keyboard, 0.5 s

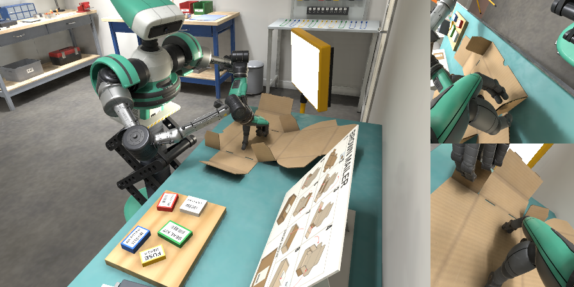R 120 604 989, 7 100 2, 69 -6 72, 96, tips 14 -19 119, 23 106 124, 6 106 125, -10 40 66, -21 39 60. L 84 560 1161, 32 95 2, 51 -19 84, 26, tips 15 -26 124, 24 -67 125, 7 -67 125, -10 -41 66, -22 -40 59. Base. Camera 616, -3 53 85, 100 5 0

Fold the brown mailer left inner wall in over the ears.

R> x1 middle -1 1 2 L> x17 thumb 0 -4 0 index 0 7 0 middle 0 5 0
